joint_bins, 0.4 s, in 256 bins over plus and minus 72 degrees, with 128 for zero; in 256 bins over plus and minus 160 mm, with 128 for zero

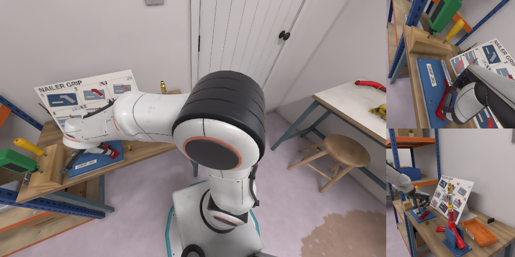R joints -54 7 114 -41 30 24, 439 446 49, 13 -13 -98, 71 70 0, 25, tips 20 33 177, 21 95 178, 10 64 89, -15 61 79, -31 60 72. Torso joints 315. Base. Camera 13 135 615, 59 -18 -78, -29 -96 0

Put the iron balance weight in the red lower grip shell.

128 128 128 128 128 128 59 128 122 128 128 134 128 128 128 130 128 127 129 128 128 128 128 128 128 128
